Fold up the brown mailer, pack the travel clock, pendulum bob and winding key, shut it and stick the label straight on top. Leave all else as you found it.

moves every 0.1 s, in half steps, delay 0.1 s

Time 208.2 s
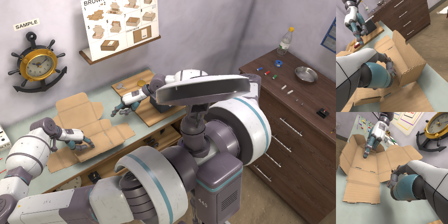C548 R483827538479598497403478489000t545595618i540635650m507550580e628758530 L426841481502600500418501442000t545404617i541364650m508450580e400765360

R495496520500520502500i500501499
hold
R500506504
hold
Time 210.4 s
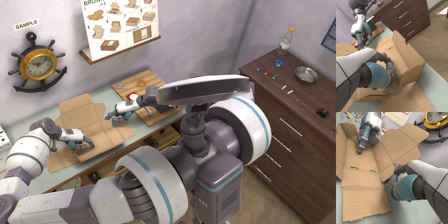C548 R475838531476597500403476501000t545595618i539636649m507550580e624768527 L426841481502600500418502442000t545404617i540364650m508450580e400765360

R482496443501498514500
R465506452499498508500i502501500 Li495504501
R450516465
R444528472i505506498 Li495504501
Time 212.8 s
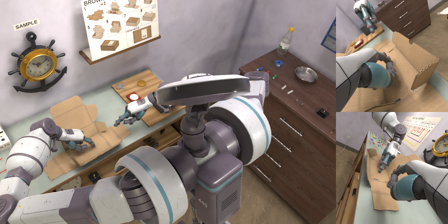C548 R489823519471595492409470470000t545595617i540636650m507550580e637753529 L427841481502600501419502442000t545404617i541362649m508450580e400765360

R535524484505452488500 Li495514505
R543542463507460484500
R540556446507470482500
R508562442505482488500
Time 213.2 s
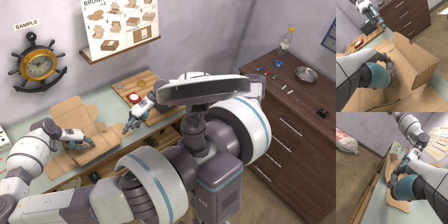C548 R497828514482598488422479442000t545595617i540636650m507550580e633757529 L427841481503600501419503442000t545404617i540363649m508450580e400765360

R471558456e456530503 Li495514505
R453534485
R451508513496500504500
R456492527491500509500
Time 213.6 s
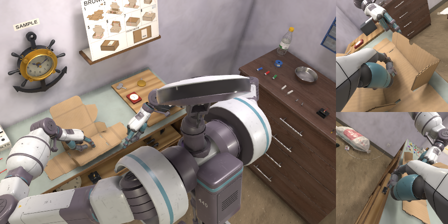C548 R495839505488599489426484435000t545595617i540636650m507550580e626762529 L427841481503600501419503442000t545404617i540363650m508450580e400765360

R460492527487500513500 Li495514504
R452492523487500513500
R441496512489502513500i500501499 Li495514504
R434500498491502509500
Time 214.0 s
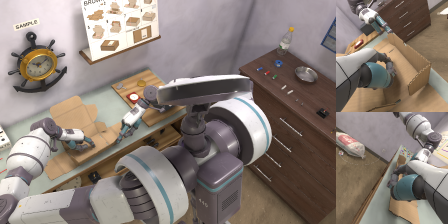C548 R486836509480596481428473436000t545595617i540635650m507550580e620767529 L427841481503600501419502442000t545404617i540364650m508450580e400765360

R437506484494502506500i499503498e454524499
R452514467e464518498
R465524456i498510497e476516494
R475520456i498515496e486510497
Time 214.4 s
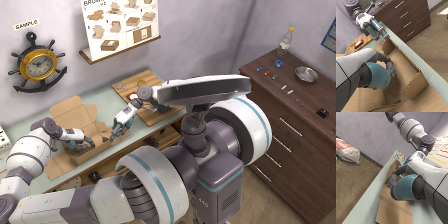C548 R475836507475594476430465438000t545595617i541621653m507550580e612772528 L427841481503600501418503442000t545404617i540366650m508450580e400765361

R482508471i498518496 L498536496i497509503
R486476503i498510497 L498534496i497509503
R486450531i500508497 L498530496i497510503
R492436556504500496500i501506498 Li497510503
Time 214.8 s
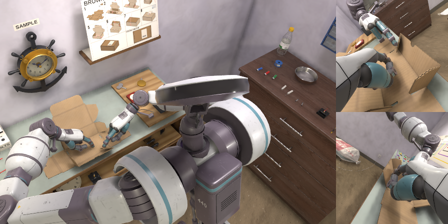C548 R470836501475594477429466438000t545595617i538638649m507550580e610773528 L426841481503600501419503442000t545404617i539365650m508450580e400765360

R503436572507500492500i502499501
R528450588511500487500i501494502e510440529 Li498509503
R556476594515500481500i501493502e522438526 Li498508503
R570494599520500475500e529442520
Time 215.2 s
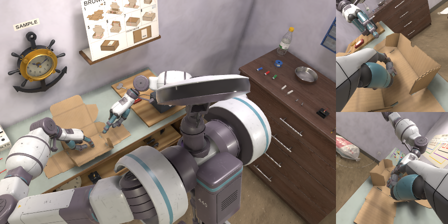C548 R473823515480596482428473437000t545595617i540640648m507550580e610764533 L426841481502600501419502442000t545404617i539366650m508450580e400765360

R574506593524500473500e523450518
R571518585526498470500e515456515 Li498508502
R563530572526498470500e505466512
R546530555522500473500
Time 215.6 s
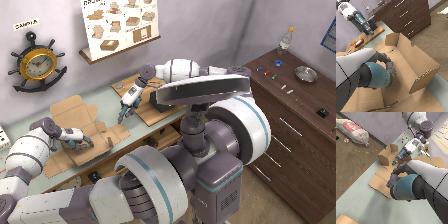C548 R489823535498600498425497434000t545595617i540636649m507550580e616753537 L426841481502600501419502441000t545404617i539365650m508450580e400765360

R534526538517500481500
R519514521509500489500 Li498508503
hold
hold
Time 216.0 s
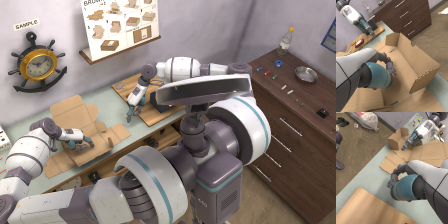C548 R498828544512599510426515435000t545595617i540636649m507550580e616749538 L426841481502600501419502441000t545404617i540365650m508450580e400765360

Li498507503
R498504504 L502530498
hold
L502534498
L502538498i499506502
